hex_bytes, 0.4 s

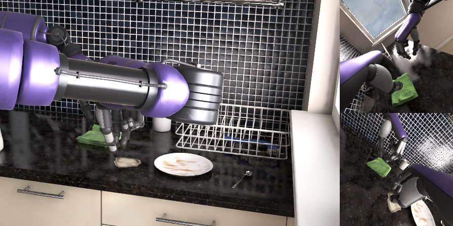R -166 548 1525, 6 98 17, 31 -17 93, 23, tips 26 57 218, 41 106 219, 11 106 219, -17 70 115, -37 68 104. L -265 504 1713, 10 99 -13, -93 13 35, 22, tips 26 -58 218, 42 -106 220, 11 -106 219, -17 -70 115, -37 -68 104. Camera 614, 1 27 96, 100 -4 0

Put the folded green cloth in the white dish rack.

800800800800800800DD88008008008008008008008008008008008008008008007E27D07CD7B57DF82ADD7800800800800800800800800800800800800800800800
